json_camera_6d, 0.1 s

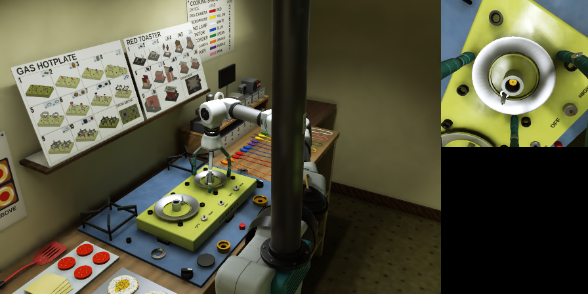R -39 127 1622, -3 88 47, 85 27 -45, 145, tips 0 -77 200, 69 40 200, -70 40 200. Base. Camera 914, -1 -90 -44
{"arm": {"position": [-0.039, 0.127, 1.622], "rotation": [0.521, -0.386, 0.761, 0.853, 0.267, -0.449], "gripper": 0.145, "thumb": [0.000, -0.077, 0.200], "index": [0.069, 0.040, 0.200], "middle": [-0.070, 0.040, 0.200]}, "base": [0.000, 0.000, 0.000]}

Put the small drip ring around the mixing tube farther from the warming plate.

{"arm": {"position": [-0.039, 0.128, 1.623], "rotation": [0.521, -0.385, 0.762, 0.853, 0.269, -0.447], "gripper": 0.142, "thumb": [0.000, -0.076, 0.200], "index": [0.067, 0.039, 0.200], "middle": [-0.067, 0.039, 0.200]}, "base": [0.000, 0.000, 0.000]}
